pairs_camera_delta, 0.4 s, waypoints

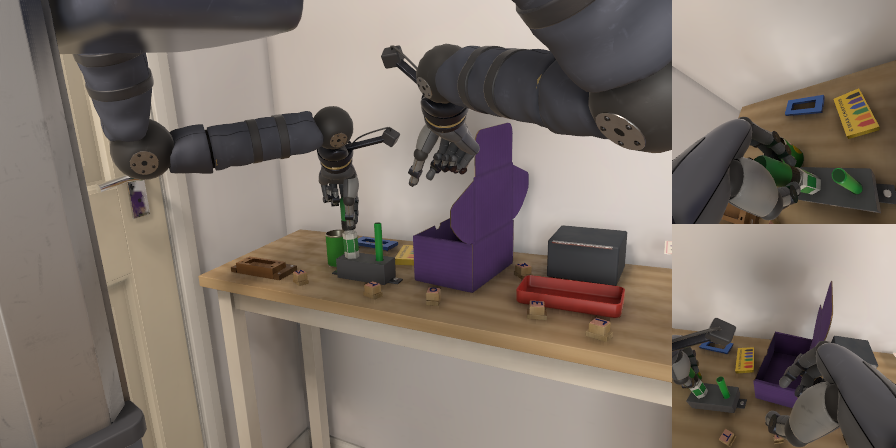R 145 -80 852, -30 75 58, 70 -24 67, 19, tips 15 23 124, 16 70 125, 6 44 74, -10 41 66, -22 39 59. L 29 -9 1042, 9 96 27, -3 27 -96, 19, tips 15 -29 124, 24 -60 125, 6 -65 125, -10 -42 56, -22 -42 51. Base. Camera 389, -7 -96 -26

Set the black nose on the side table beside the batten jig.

R: position x=-1 y=+0 z=+0 thumb thumb_x=+0 thumb_y=+0 thumb_z=+0 index index_x=+0 index_y=+0 index_z=+0 middle middle_x=+0 middle_y=+0 middle_z=+0 ring ring_x=+0 ring_y=+0 ring_z=+0 little little_x=+0 little_y=+0 little_z=-1 | L: position x=-2 y=-11 z=-4 rotation rx=-1.2 ry=-8.4 rz=-1.4 grip=-15 thumb thumb_x=+0 thumb_y=-10 thumb_z=-2 index index_x=-1 index_y=+8 index_z=-2 middle middle_x=+0 middle_y=+7 middle_z=-2 ring ring_x=+0 ring_y=-1 ring_z=+0 little little_x=+0 little_y=+0 little_z=+0 | base forward=+0 left=+0 turn_left=+0.0
